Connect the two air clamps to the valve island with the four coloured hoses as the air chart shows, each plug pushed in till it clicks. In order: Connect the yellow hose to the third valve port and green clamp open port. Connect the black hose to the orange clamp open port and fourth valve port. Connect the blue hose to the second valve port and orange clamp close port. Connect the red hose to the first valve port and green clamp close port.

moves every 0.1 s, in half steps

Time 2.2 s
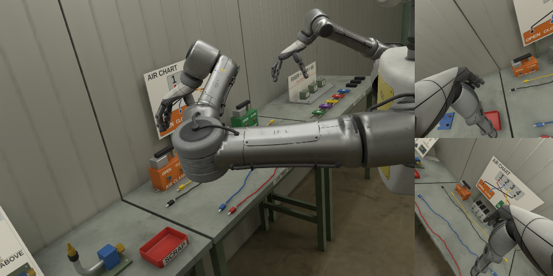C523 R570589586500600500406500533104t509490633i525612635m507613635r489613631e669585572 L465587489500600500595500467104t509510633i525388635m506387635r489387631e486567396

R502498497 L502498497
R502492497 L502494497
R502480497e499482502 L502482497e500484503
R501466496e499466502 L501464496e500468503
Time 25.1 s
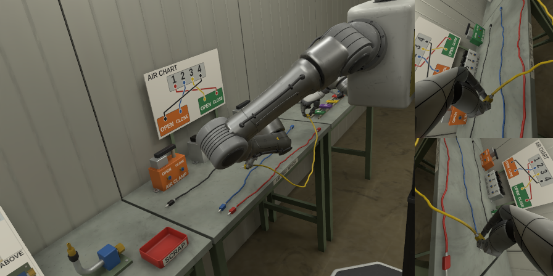C523 R597654641493590543401498488001t517539634i518563635m507549567r489547560e708578626 L513654537457590499507502400000t517461634i518436635m507452568r488454560e494584439

R419496516498464501500t505535483 L497498626503542497500t505464482
R419496516498464501500t505535483 L496498627503540497500t505464482
R419496513497464500500t505535483 L497498626502540499500t505464482
R419496513497464500500t505535483 L497496626502540499500t505464482e484466608
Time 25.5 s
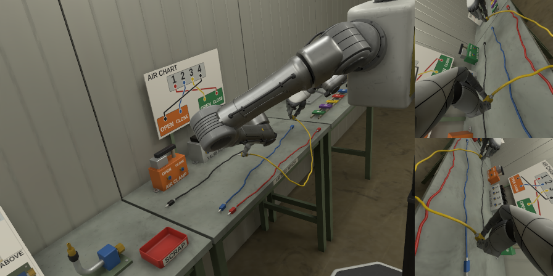C523 R580654644482590539407498463001t517539634i518563635m507549567r489547560e692573636 L512654564459590512478502402000t517461634i518436635m507452568r488454560e490581459

R418496518498464501500t505535483 L497496623503540497500t505464482
R415496517498464501500t505535483 L495496620502538496500t505464482
R412496517498464501500t505535483 L494496610500536497500t505464482
R412496517497464500500t505535483 L491494600502532499500t505464482
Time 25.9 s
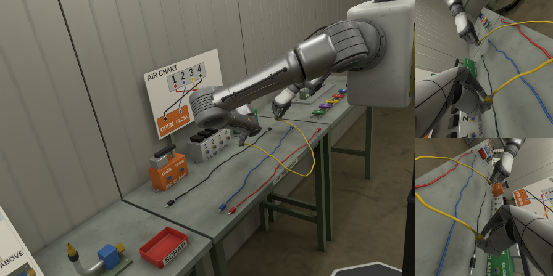C523 R562655648472591532420496440001t517539634i518563635m507549567r489547560e668561646 L512654590465591522452503412000t517461634i518436635m507452568r488454560e489573482

R419496522499468498500t505535483e313388518 L486496585502526499500t505464482
R428492530502476499500t505535483e327414498 L479498571502522499500t505464482
R447496524502480499500t505535483e364448485 L479498555502516499500t505464482
R462496520502486499500t505535483 L481498540502512499500t505464482
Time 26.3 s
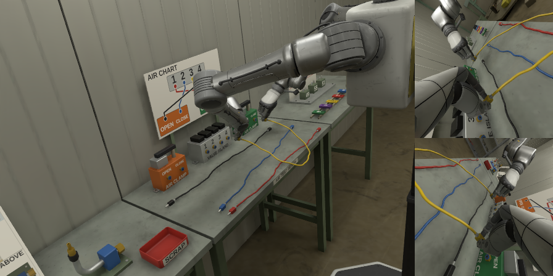C523 R547654653467591526432496427001t517539634i518563635m507549567r489547560e636544647 L508655605469591527439503421000t517461634i518436635m507452568r488454560e491565499

R478498511t505535483 L487496524t505464482
R491500502t505535483 L492496509501502502500t505464482
Rt505535483 Lt506464482
Rt505535483 Lt506464482
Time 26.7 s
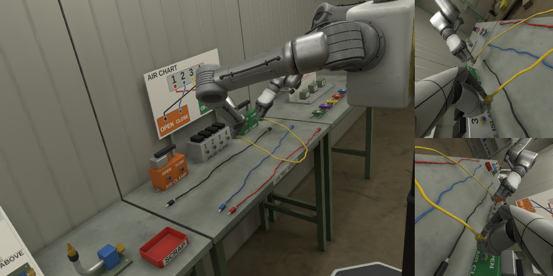C523 R543654656466591525436497424001t517539634i518563635m507549567r489547560e630543646 L506654610470591529436503423000t517461634i518436635m507452568r488454560e493563503

Rt505535483 Lt506464482
Rt505535483 Lt506464482
Rt505535483 Lt506464482
Rt505535483 Lt506464482
Rt505535483 Lt506464482
Rt505535483 L502498496t506464482
Rt505535483 Lt506464482
Rt505535483 Lt506464482
Rt505535483 Lt506464482
R500498494t505535483 L500498494t506464482
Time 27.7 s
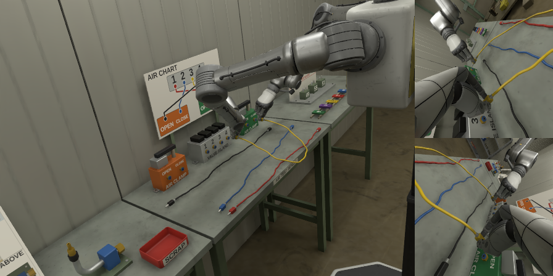C523 R543654655466591525436497424001t517539634i518563635m507549567r489547560e630543646 L506654610470591529436504423000t517461634i518436635m507452568r488454560e493563503

Rt505535483 Lt506464482
Rt505535483 Lt506464482
Rt505535483 Lt506464482
Rt505535483 Lt506464482
R499500498t505535483 L499500498t506464482
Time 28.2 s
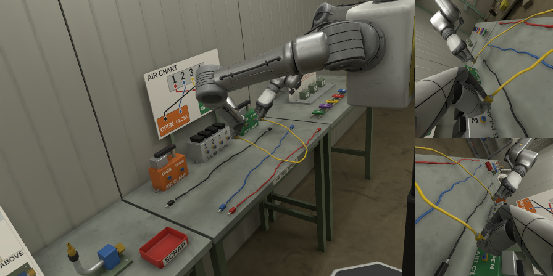C523 R543655655466591525436497424001t517539634i518563635m507549567r489547560e630543646 L506654610470591529436504423000t517461634i518436635m507452568r488454560e493563503

R493510504500498500500t505535483 L493510504t506464482
R484524509t505535483 L485524513t506464482
R475534516t505535483e463554487 L476536521t506464482
R468538522t505535483e466568485 L470540523499498498500t506464482
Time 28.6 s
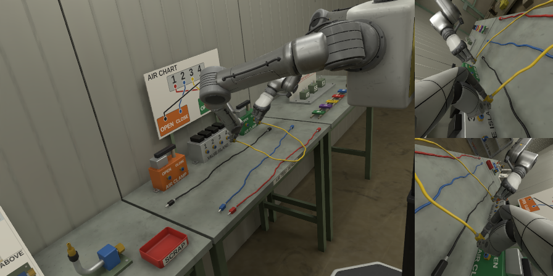C523 R539660658466591524436497423001t517539634i518563635m507549567r489547560e625548644 L502660613470591529436504423000t517461634i518436635m507452568r488454560e495565507

R471534525500500500500t505535483e468564480 L470532523t506464482
R476522521t505535483e469556482 L474520519t506464482
R480510514t505535483e476542484 L480508514t506464482
R487502509t505535483e481530487 L487502509t506464482
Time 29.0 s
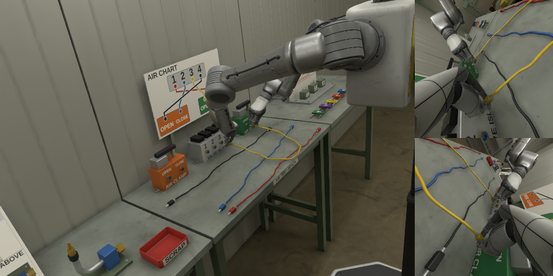C523 R534665663466591524437496423001t517539634i518563635m507549567r489547560e620558641 L496665618471591528437504423000t517461634i518436635m507452568r488454560e500567514

R490498503t505535483e484524490 L491498505t506464482
R494496502t505535483e489520493 L493498501t506464482
R494496502t506535483e491518492 L494498500t506464482
R494496502t506535483e491520492 L496498501t506464482
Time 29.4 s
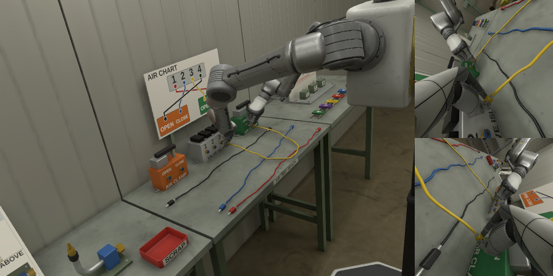C523 R532665664466591524436497423001t517539634i518563635m507549567r489547560e620561640 L495665619470591528437503422000t517461634i518436635m507452568r488454560e502567516

R494498502t506535483e489522491 L494498502t506464482
R494498502t506535483e487522490 L496498501t506464482
Rt506535483 L496498501
Rt506535483
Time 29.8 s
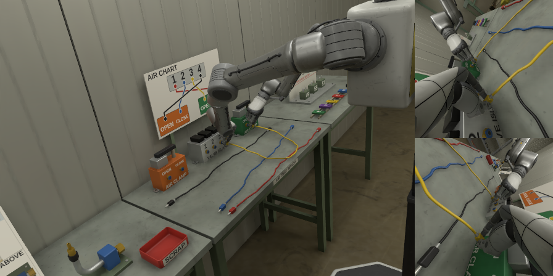C523 R531665665466591524436496423001t517539634i518563635m507549567r489547560e619563640 L494665620470591528437503422000t517461634i518437635m507452568r488454560e503567518

Rt506535483
Rt506535483
Rt506535483
R493498501t506535483 L496500501
R490500503500498500500t506535483 L491500505
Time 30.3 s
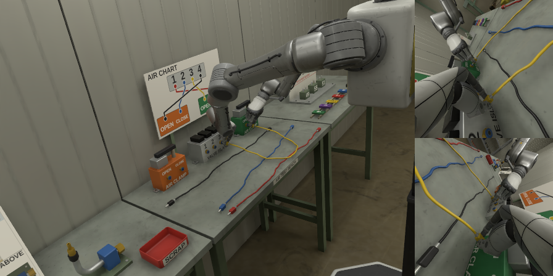C523 R531665665466591524436496423001t517539634i518563635m507549567r489547560e619563640 L494665620470591528437503422000t517461634i518437635m507452568r488454560e503567518

R487500506t506535483e484528485 L488500508
R487502506t506535483e487530485 L488502508
R487500506t506535483 L490500506
R485502507t506535483 L487502509
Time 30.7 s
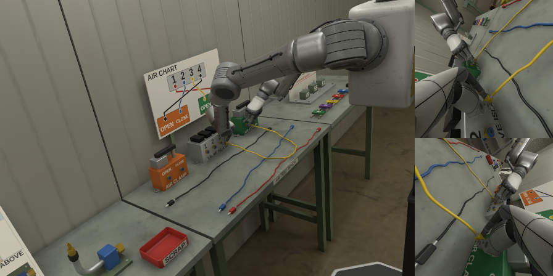C523 R530665666466591523437496423001t517539634i518563635m507549567r489547560e617567638 L493665621470591528437504422000t517461634i518437635m507452568r488454560e505567521

R484502509t506535483 L485502510
R482502510t506535483 L485502510t505463481i507536480
Rt504536482 Lt505463481
Rt504536482 L488504508t505463481
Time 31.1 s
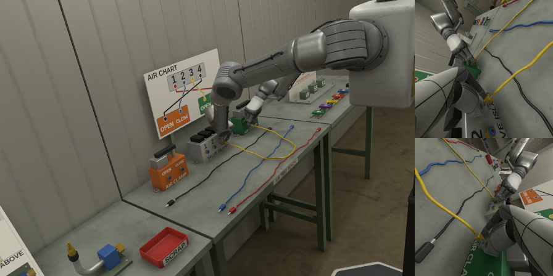C523 R529665667466591523437496423001t517539634i518563635m507549567r489547560e616568637 L492665622471591528437503422001t517461634i517437635m507452568r488454560e507568523

R488502505501500502500t504536482 Lt505463481
Rt504536482 Lt505463481
R490502503t504536482 L491502505t505463481
R493502501t504536482 L496502501t505463481
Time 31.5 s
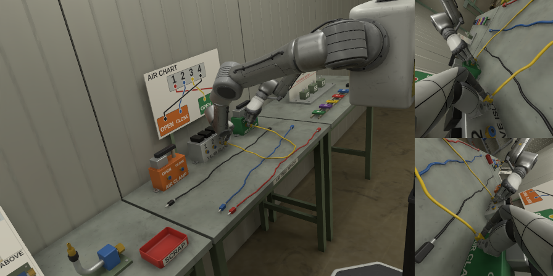C523 R529665667466591524437496423001t517539634i518563635m507549567r489547560e616568637 L492665622470591528437503423001t517461634i517437635m507452568r488454560e507568523

R496500498t504536482 L499500498t505463481
R499500496t504536482 L502498496t505463481
R500498494t504536482 L505498493t505463481
R500498494t504536482 Lt505463481
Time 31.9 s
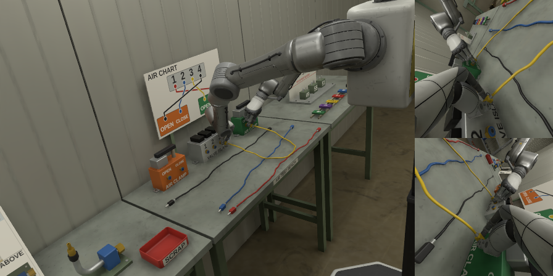C523 R529665667466591524437496423001t517539634i518563635m507549567r489547560e618566638 L492665622470591528437503422001t517461634i517437635m507452568r488454560e505567521

Rt504536482 Lt505463481
Rt504536482 Lt505463481
Rt504536482 Lt505463481
Rt503528488i505473487 Lt503471488i505528487
Rt501510497i501490497 Lt501490497i502510497
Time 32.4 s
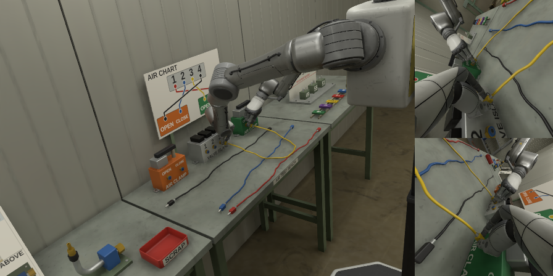C523 R529665667466591524437496423001t517539634i517563635m507549567r489547560e618566639 L492665622470591528437503422001t517461634i518437635m507452568r488454560e504567520

R499496496t500499500i501500500 L502496496t500501500i499500500
Ri501501500 Li499500500
R500496497i500501500 L502496496i500499500
Rt500500499i500501500 Lt500500499
Rt500498500i500503500 Lt500502499i500497499
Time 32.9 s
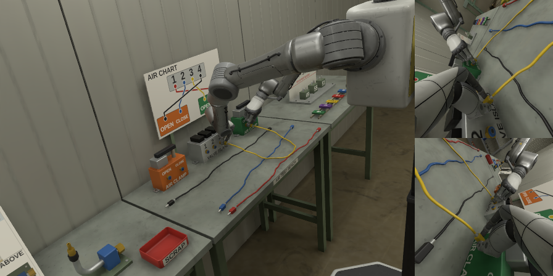C523 R529665667466591524437496423005t516536634i518566635m507549567r489547560e618566639 L492665622470591528437503422005t516464634i517435636m507452568r488454560e504567520

Rt499493500i499507500m500498503r500499503 Lt499507499i499493499m500501503r500501503
Rt499493500m500500505r500497506 Lt499507500m500501505r500501506
Rt499495500i499503500m500499509r500497507 Lt499504501m500503506r501501506
Rt500499500m500499508r500498507 Li500499501m500500507r501501506
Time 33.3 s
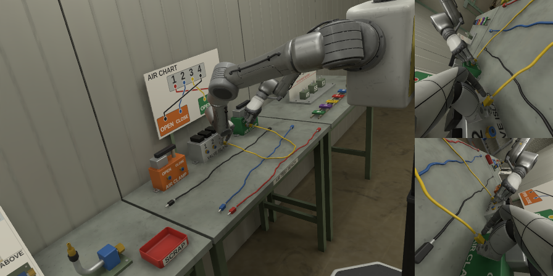C523 R529665667466591524437496422015t515529634i517572635m507548573r489544566e618566639 L492665622470591528437503422014t515471634i516428635m507453572r489455565e504566520

Lr500501505
R503496495m500499503r500500503 Lm500499505r500501504
Rm500500502
Rm500501502r500500501
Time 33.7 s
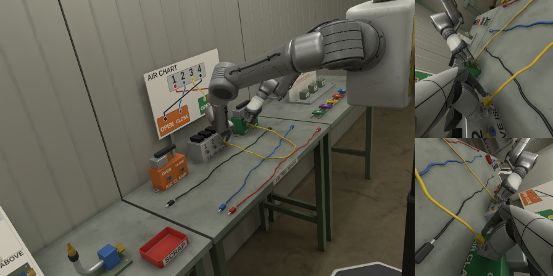C523 R529665667466591524437496423013t515530634i517572635m507546579r489543571e618565639 L492665622470591528437503422014t515471634i517428636m507453579r489456571e504566520

Lm500500502r500500501
hold
R505488493500502500500 L505488490500498500500
R511472488500504500500 L511472485500496500500
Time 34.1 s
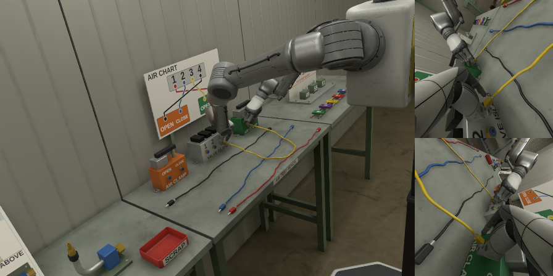C523 R529664666466591524436496423014t515530634i517572635m507547580r489543571e619564639 L492663621470591528438503422014t515471634i517428636m507453580r489456571e503566519

R520454486500510500500 L514456480500492500500
R526444481500518500500 L516448473500490500500
R530450482500528500500 L511452467502488499500
R528462489500538500500 L501464465502486499500
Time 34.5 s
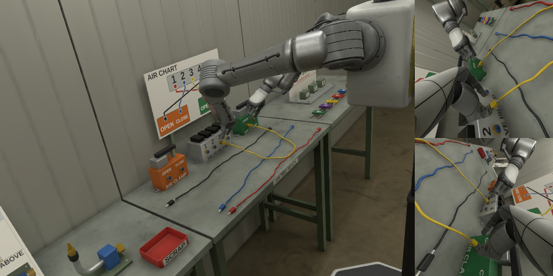C523 R535654664470591529425497434014t515530634i517572635m507547580r489543571e630554645 L495654616468591526444504417014t515471634i517428636m507453580r489456572e496561510

R525476495500544500500 L491480465500486500500
R521484497500546500500 L486486468500488500500
R523488499500546500500 L483492467500488500500
R524490500503546500500 L483494467500488500500
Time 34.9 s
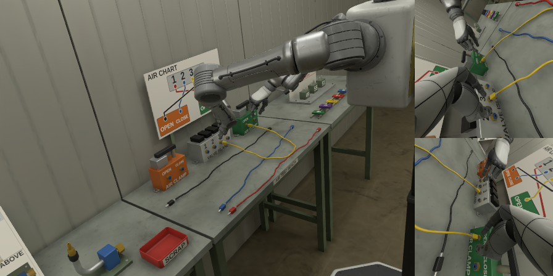C523 R540651664482591537407497463014t515530634i517572635m507547580r489543571e644557647 L491651610465591523452504412014t515471634i517428636m507453580r489456572e492562501

R521490500503544500500e533544496 L480494462500486500500
R517492501503538500500 L474496451500482500500
R511494501501526502500 L459496433501474502500
R506498498501512502500 L441498409501462502500
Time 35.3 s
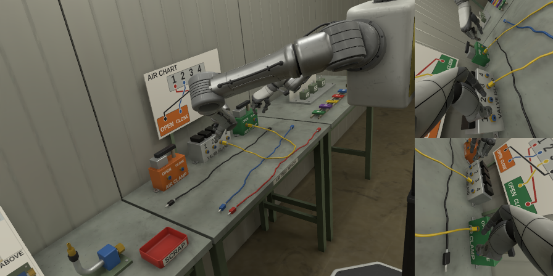C523 R544650665491591541401497486014t515530634i517572635m507547580r489543571e651564646 L484650598462591517467504406014t515471634i517428636m507453580r489456572e488565490

L429496392500456500500e483520406
L427496386498454501500e487510411
L425494388500454503500e493508414
L426496389500454503500e496508419
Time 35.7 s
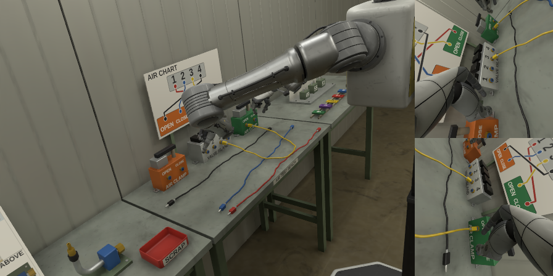C523 R543650665491591541401497486014t515530634i517572635m507547580r489543571e652565646 L468649575458591504500504400014t515471634i517428636m507453580r489456572e485568469

L427496389498452501500e499502425
L426496389498452501500e501498431
L425494388498454501500e504496436
L425496388498454501500e504494444
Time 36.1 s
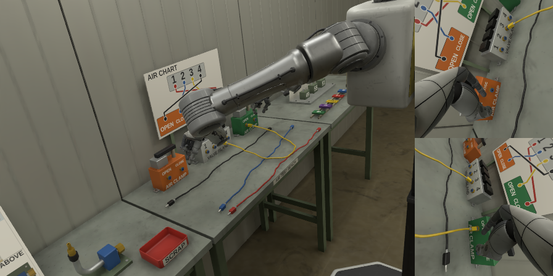C523 R543650665491591542401497486014t515530634i517572635m507547580r489543571e652565646 L453649551459591489533503406014t515471634i517428636m507453580r489456572e486568453

R503498497500504500500 L432496395500456503500e504490452
R506498500500510500500 L441496409500460503500
R510496502500522500500 L452498428498470501500
R515496503500536500500 L467498452498480501500
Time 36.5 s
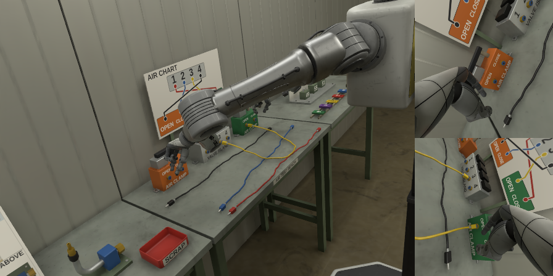C523 R545649666496591542400497497014t515530634i517572635m507547580r489543571e652566646 L441648533463590479556504417014t515471634i517428636m507453580r489456572e487566443

R521498503502544499500 L479500466498484501500
R521500506503546500500 L484502472498486501500
R520504504503546500500 L482504473500486500500
R520506504502546499500 L484508475500486500500
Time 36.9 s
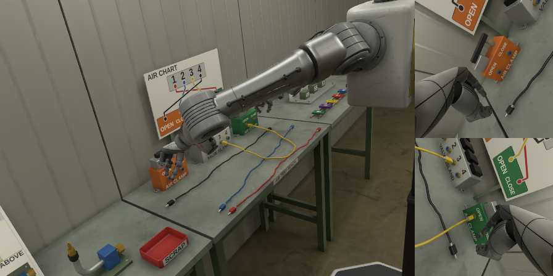C523 R549650667510590542405497530014t515530634i517572635m507547580r489543571e652572644 L437649527465590475564504423014t515471634i517428636m507453580r489456572e487566441

R518510503502546499500 L485512476500486500500
R515514503503542500500e470526489 L489518478498484501500
R511526504503536500500 L490528482500484503500
R507542502502530499500 L495542491500482503500
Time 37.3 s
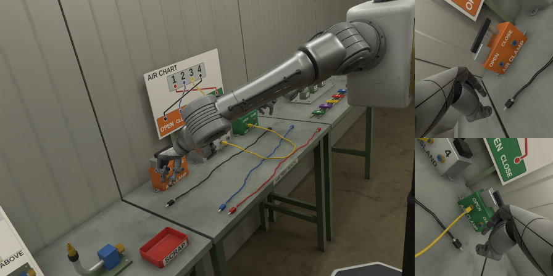C523 R553655668521590537417496556014t515530634i517572635m507547580r489543571e648577642 L434655523467590471572504431014t515471634i517428636m507453580r489456572e488569441

R503548500502524499500 L499548496500482500500e504538533
R503544500502516499500 L502544499500486500500e505532530
R503530500500510500500 L503528500500490500500e504524523
R503514497 Le502514514
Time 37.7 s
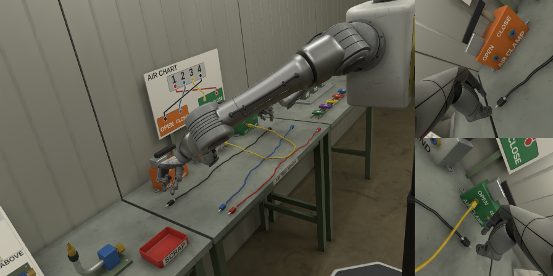C523 R553663668526590535424497565014t515530634i517572635m507547580r489543571e643584639 L434663523471590468579503438014t515471634i517428636m507453580r489456572e489576446

hold
L502496499
hold
hold
hold
